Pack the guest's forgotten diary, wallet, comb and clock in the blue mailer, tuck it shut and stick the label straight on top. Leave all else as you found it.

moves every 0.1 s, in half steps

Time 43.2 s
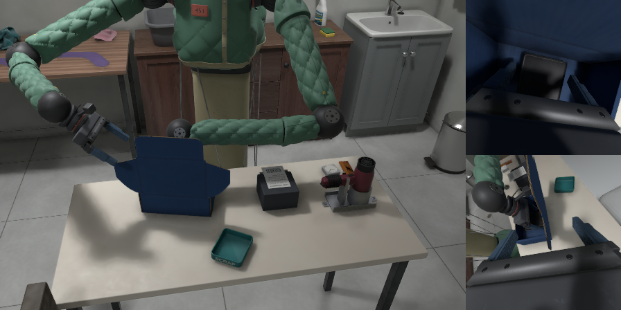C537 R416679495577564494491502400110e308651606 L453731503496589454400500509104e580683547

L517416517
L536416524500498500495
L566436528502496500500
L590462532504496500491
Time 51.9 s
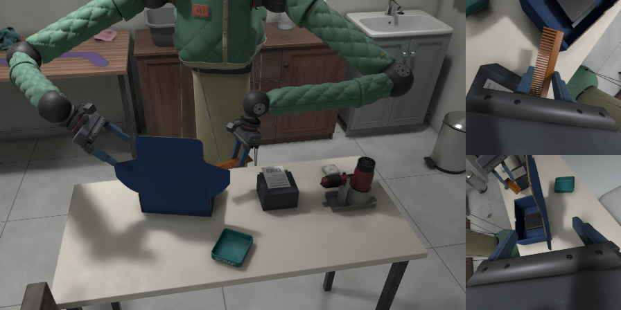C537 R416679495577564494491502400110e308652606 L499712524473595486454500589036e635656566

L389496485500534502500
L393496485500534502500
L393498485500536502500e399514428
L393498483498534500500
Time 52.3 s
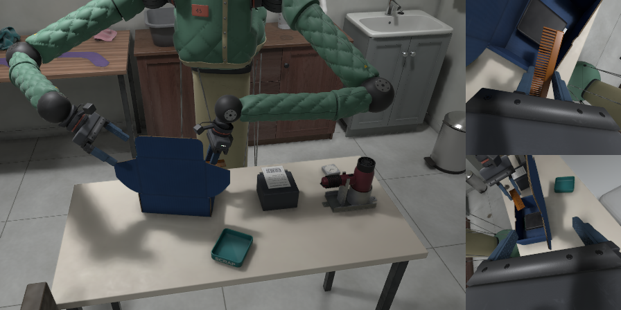C537 R416679495577564494491502400110e308651606 L475712520470595494479499598036e615661551

L397496483498532500500
L407496488500530500500
L425496491500524502500
L447496493498518502500
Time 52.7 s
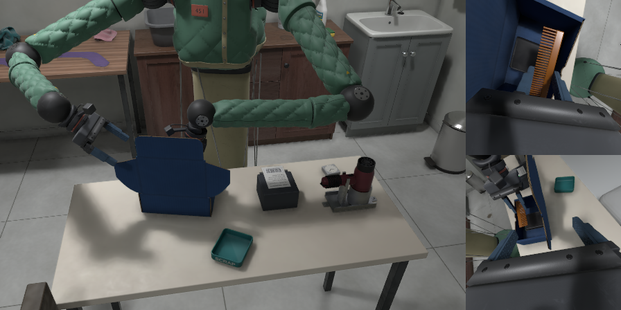C537 R416679495577564494491502400110e308651606 L456712517469595500500500600036e597662540

L470496496498510502500
L488496499500504500500
hold
hold
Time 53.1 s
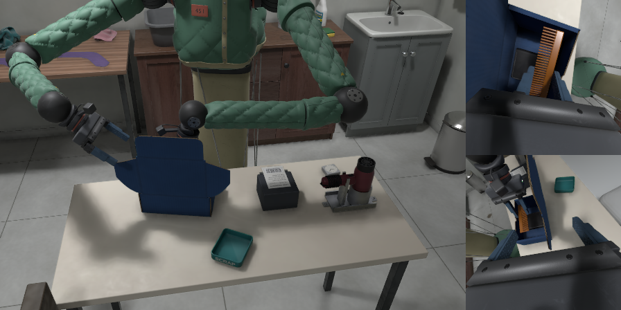C537 R416679495577564494491502400110e308651606 L451712516469595501504500600036e593662538

hold
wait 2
L506498502
hold
hold
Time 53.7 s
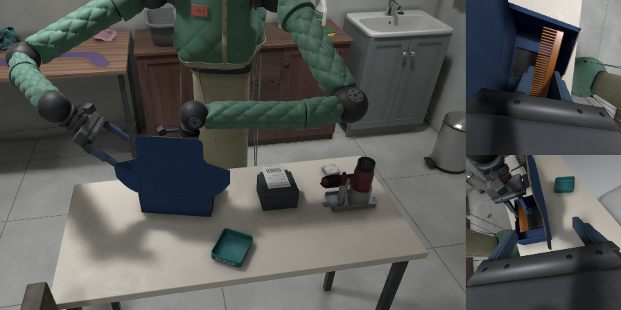C537 R416679495577564494491502400110e308651606 L452712516469595501504500600036e593662538

hold
L508506501
L514516499
L520532499
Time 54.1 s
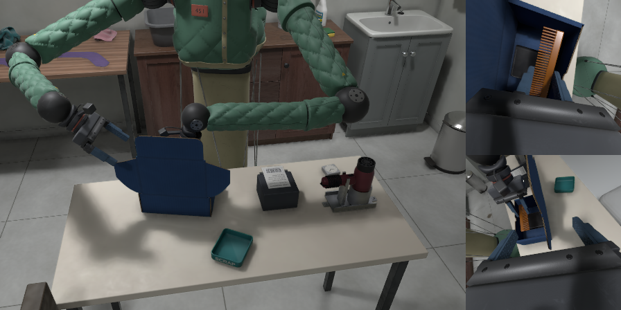C537 R416679495577564494491502400110e308651606 L453715515469595501504500600036e594663539

L524546496
L520558497
L512564495
L504550498
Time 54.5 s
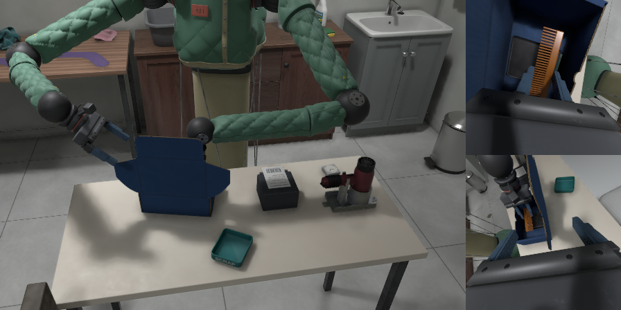C537 R416679495577564494491502400110e308651606 L456727514469595502504500600036e596667543

L502536498
L502524500
L502518502498500500518
hold
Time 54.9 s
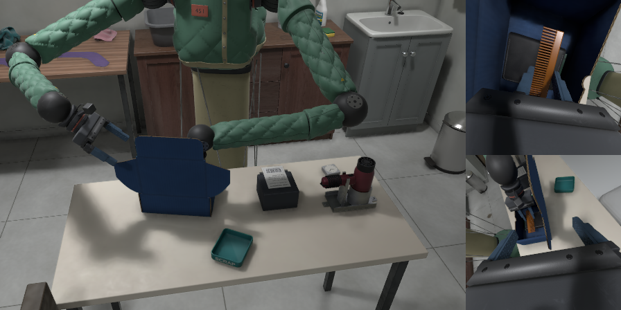C537 R416679495577564494491502400110e308651606 L456732514469595501504500600036e596669544

L502500502500500500500
hold
hold
L502488504
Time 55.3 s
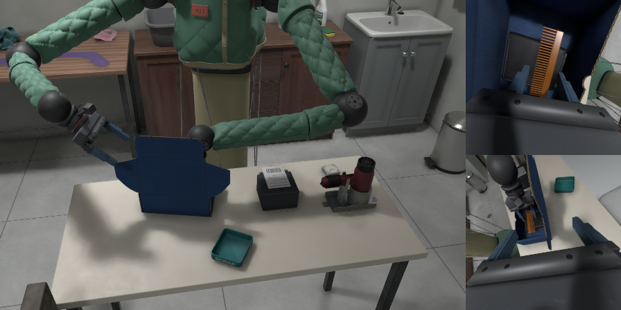C537 R416679495577564494491502400110e308651606 L456732514469595501504500600054e596670544

L502476506
L503456510
L507438514
L529428518e528466494
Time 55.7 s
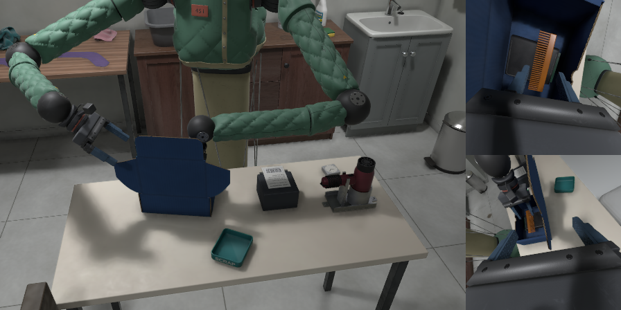C537 R416679495577564494491502400110e308651606 L457723516469595501504500600054e597667543

L554432525500496502504
L580452529500494504500
L596478530500494504505
L606492529500494506500
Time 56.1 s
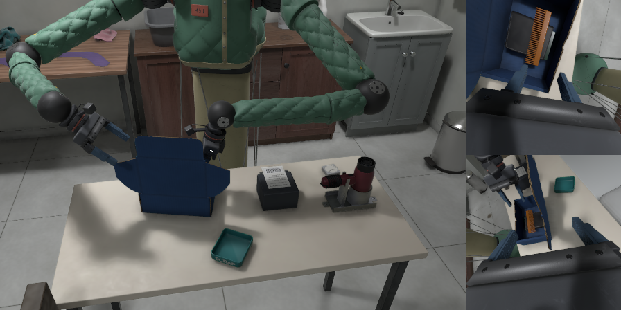C537 R416679495577564494491502400110e308651606 L474715522467594499500501600060e613661549

L606496527500494506500
L606498527500494504500
L606498527498492504505e591464568
L604496527498492504500
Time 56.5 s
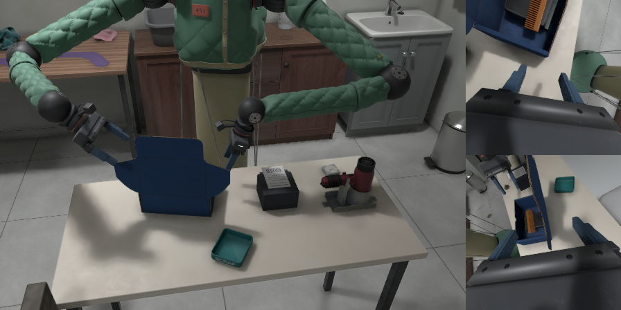C537 R416679495577564494491502400110e308651606 L496715527463593497495501600065e634655564

L606498527500494504500
L608500527500494504500
L610502527500492506504
L608502525500492506500
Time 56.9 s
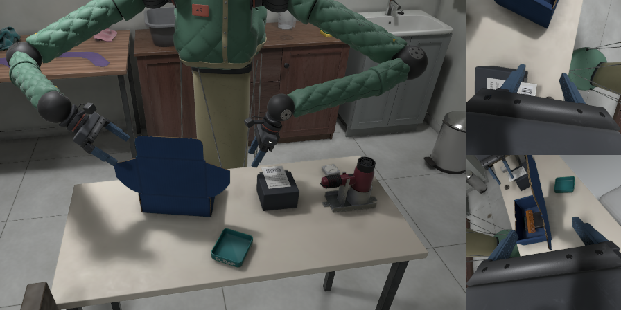C537 R416678495577564494491502400110e308651606 L518715532460592495490501599069e652645582

L606506525500494504500
L604508525500494504500
L604508523500494504503
L606510521498494504500
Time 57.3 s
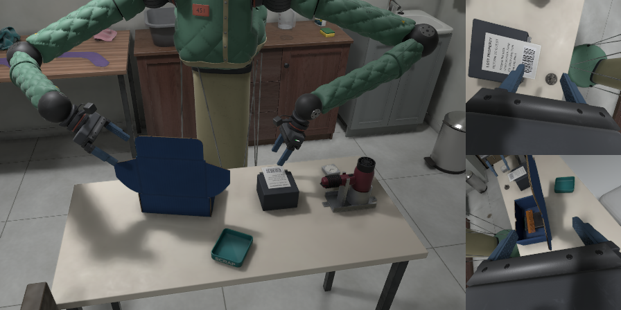C537 R416678495577564494491502400110e308652606 L540717537458590493486501599072e665633601

L606512523498492504500
L606514523500492504500
L604514523500492504500
L602514524498494504500
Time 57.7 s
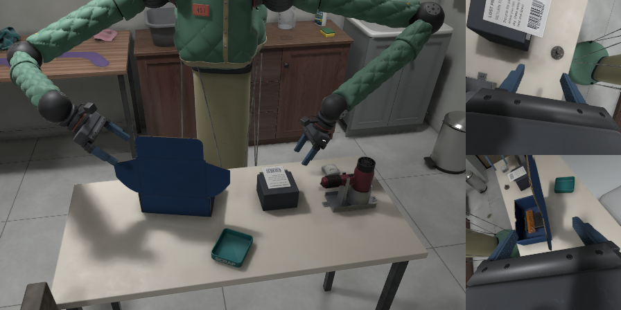C537 R416678495576564494491502400110e308652606 L562720541455589490480501598072e673619618

L606514521498494504503
L604514521500494504500
L598514522500494504504
L589512520500494504500
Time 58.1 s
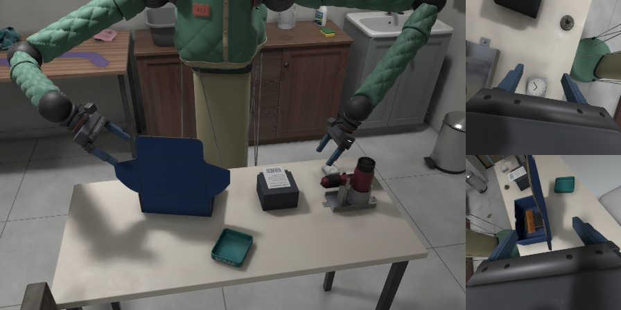C537 R417678495576564494491502400110e308652606 L583724545453587488476500597076e677606631

L571508517500494504500
L547504513
L529502508500498500500
L512500503
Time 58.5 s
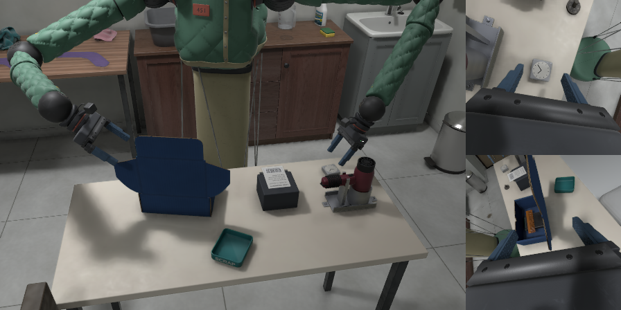C537 R416678495576564494491502400110e308652606 L593725547452587487473500596076e677600636

hold
hold
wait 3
L494496504
hold
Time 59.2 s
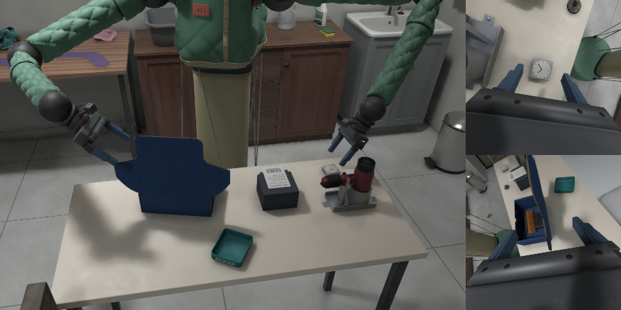C537 R417678495576564494491502400110e308652606 L593725547452587487473500596076e677600636

L496496502
hold
hold
L494506500
L490516499
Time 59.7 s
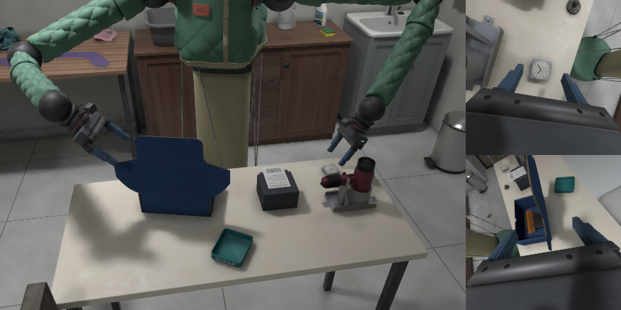C537 R416678495576564494491502400110e308652606 L592726547452587487473500596076e677600635

L484532495498498500500
L482544493
L484548497500498500500
L488546499
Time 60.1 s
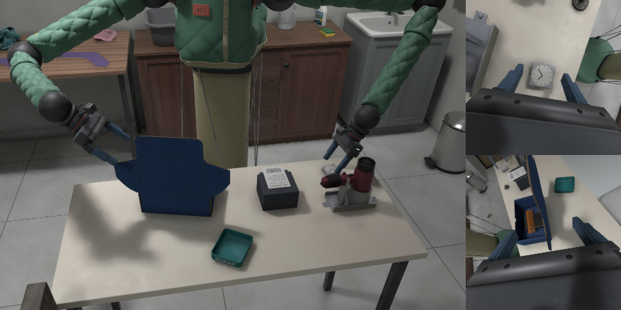C537 R416679495576564494491502400110e308652605 L589734546452586486472500596076e677607631

L496532500
L498522502
L498510504
L498502502
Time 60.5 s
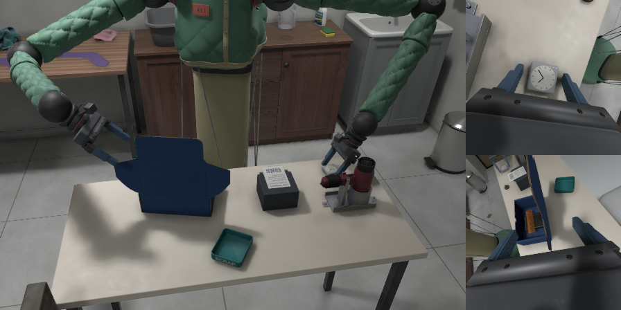C537 R417678495576564494491502400110e308652606 L588740546452586486472500596076e676611628

hold
L500496500500500500460
L498496502500500500460
L498496502500500500460
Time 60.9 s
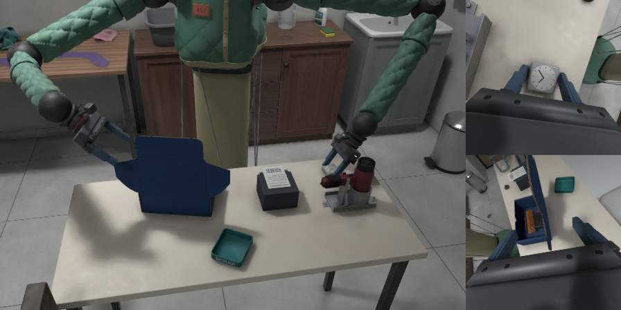C537 R416679495576564494491502400110e308652606 L588740546452586486472500596053e676611628

L498496502498500500479
hold
hold
hold
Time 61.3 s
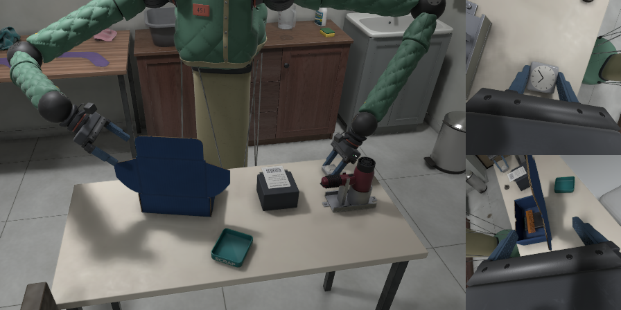C537 R417678495576564494491502400110e308652606 L588740546452586485472501596052e676611628

L498488502
L498476502
L496454500
L490436499
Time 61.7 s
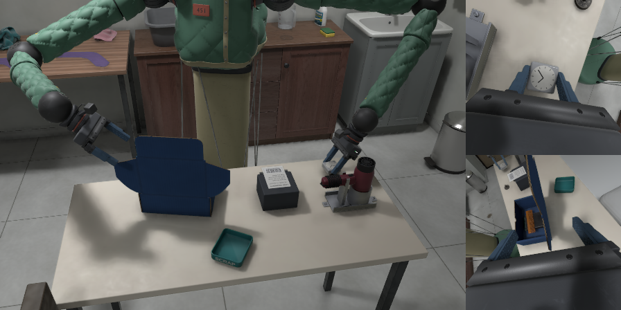C537 R417679495576564494491502400110e308652606 L588734545452586485472501596052e676608630

L468426494502502500500
L439428488502504500500
L415444479500506500500
L402460474500506500500
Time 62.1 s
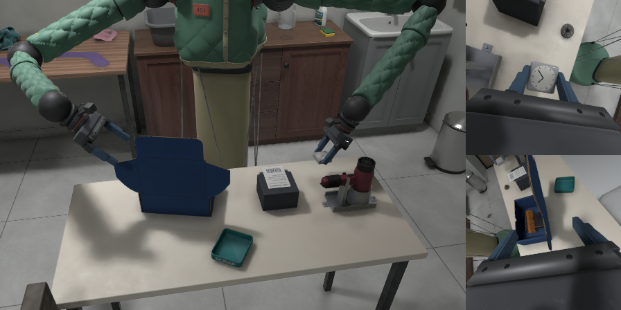C537 R416678495576564494491502400110e308652606 L575721542452587487475500597052e676607629

L398470475500506500500e484562437
L398468475500506500500e482556431
L396470477498506500500
L392472477500506500500
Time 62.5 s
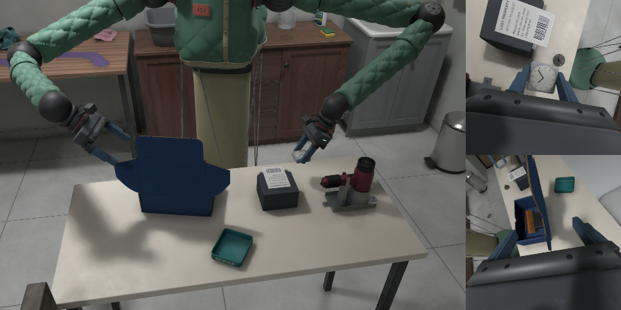C537 R417679495576564494491502400110e308651605 L554716537451587489479500598052e673618617

L392476479500506500500
L392478477500506500500
L392484479500506500500
L392486479500506500500e446564405
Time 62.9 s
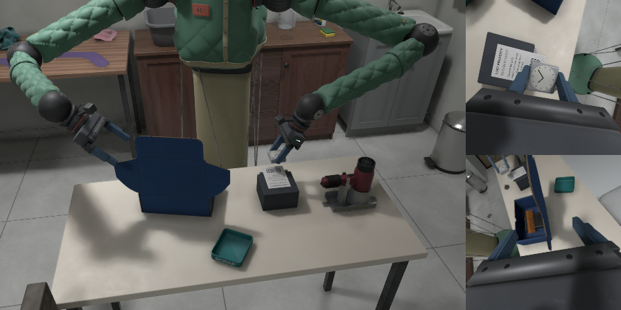C537 R416679495576564494491502400110e308651606 L532713531451587492484500599052e665632601

L394488479498506500500
L395488481498506500500
L393492483500508500500
L393496483500508500500
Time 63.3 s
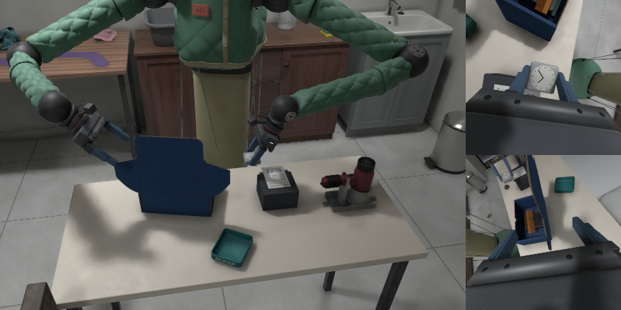C537 R416679495577564494491502400110e308652606 L509711527451587495489500599052e653644583

L391496483500506500500
L395496483500504500500e414546415
L393496483498506500500
L393498481498506500500
